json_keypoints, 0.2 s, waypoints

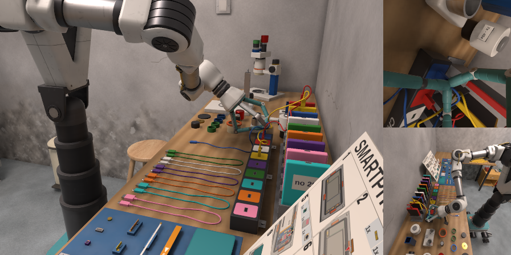R 642 152 47, 77 -5 -64, 64 -7 77, 0, tips 0 -2 162, 6 4 167, -7 4 167. Base. Camera 611 -766 409, -23 90 -36, 97 25 -1
{"arm": {"points": [550.0, 157.6, 123.9, 635.4, 152.8, 39.1, 648.2, 151.4, 54.5], "thumb": [0.0, -1.6, 161.7], "index": [6.0, 4.0, 167.0], "middle": [-7.0, 4.1, 166.7]}, "base": [0.0, 0.0, 0.000]}

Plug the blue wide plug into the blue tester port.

{"arm": {"points": [549.9, 158.7, 123.6, 631.9, 154.0, 34.8, 651.4, 152.0, 58.2], "thumb": [0.0, -13.1, 167.4], "index": [11.5, 6.5, 167.5], "middle": [-11.5, 6.6, 167.2]}, "base": [0.2, 0.1, 0.000]}
